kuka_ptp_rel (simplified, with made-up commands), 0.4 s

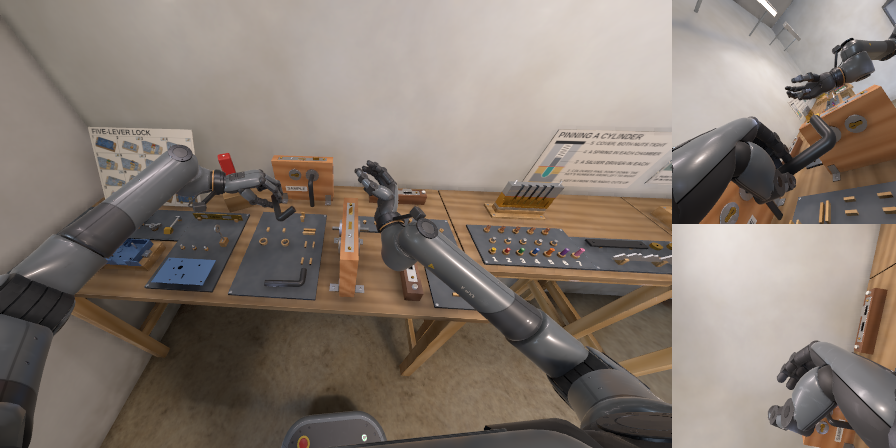R joints 14 44 -25 123 140 36 14, 618 -116 306, 62 65 45, 78 -60 -20, 34, tips 17 22 123, 26 71 124, 6 72 125, -13 40 67. L joints 49 54 -37 78 129 -59 -63, 653 137 193, 9 -53 -84, -25 80 -54, 12, tips 16 -32 123, 25 -61 125, 6 -62 124, -13 -42 57. Torso joints 704. Base. Camera 132 -6 612, 70 -5 -71, -7 -100 0

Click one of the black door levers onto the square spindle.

R: PTP_REL {A1 5.07, A2 -16.09, A3 -2.33, A4 -2.68, A5 -13.19, A6 13.71, A7 -1.27}
R: GRIP(33.8)
L: PTP_REL {A1 -1.32, A2 -3.55, A3 3.76, A4 4.05, A5 1.90, A6 14.10, A7 7.25}
L: GRIP(0.0)
L: SET_thumb({thumb_x 1.0, thumb_y 0.6, thumb_z -0.4})
L: SET_ring({ring_x -0.2, ring_y -1.7, ring_z -0.8})
